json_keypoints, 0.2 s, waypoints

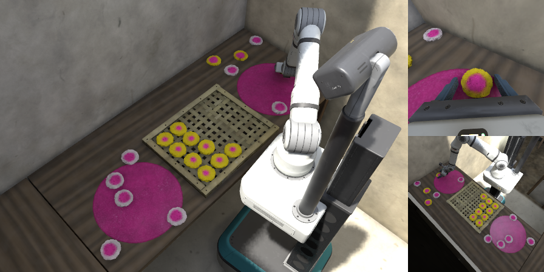R 394 -554 21, 37 -64 -68, -86 -51 1, 84. Base. Camera -155 822 1360, 36 -47 -80, -79 -62 1
{"arm": {"points": [350.5, -477.5, 102.4, 439.5, -527.6, 20.6, 349.4, -580.4, 21.6]}, "base": [0.0, 0.0, 0.000]}

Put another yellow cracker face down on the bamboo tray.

{"arm": {"points": [349.7, -478.1, 101.1, 438.9, -527.9, 19.4, 348.9, -580.8, 20.0]}, "base": [0.1, 0.0, 0.000]}
